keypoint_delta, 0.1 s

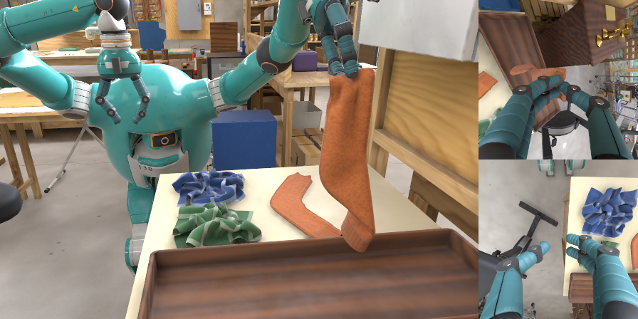R -256 208 749, 0 100 0, 98 0 18, 24, tips 0 -22 145, 12 20 146, -12 20 146. L 153 74 485, 17 74 -65, -25 -61 -75, 0, tips 0 10 145, 12 -3 146, -12 -3 147. Base. Camera 1219, 0 39 92, 100 1 0

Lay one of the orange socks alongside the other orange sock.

R500500500496500499505500501t500500500i500500500m500500500 L499521502496509508498512517t500490496i500507497m500509496 B500500500
